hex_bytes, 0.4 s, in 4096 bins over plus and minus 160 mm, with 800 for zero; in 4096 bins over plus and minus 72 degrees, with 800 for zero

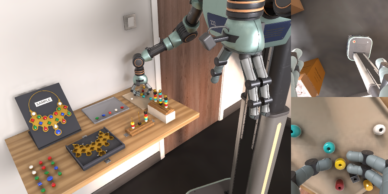R -79 736 1319, 1 100 0, -99 1 10, 22, tips 0 -20 130, 12 19 131, -12 19 130. L 163 244 428, 0 100 0, -29 0 96, 126, tips 0 75 145, 12 -74 147, -12 -74 147. Base. Camera 739, -4 49 87, 100 8 0

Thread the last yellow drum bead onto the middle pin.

800800800800800800EE080085A80180079E801800798802800800800800800800000800800800800800800800800800800800800
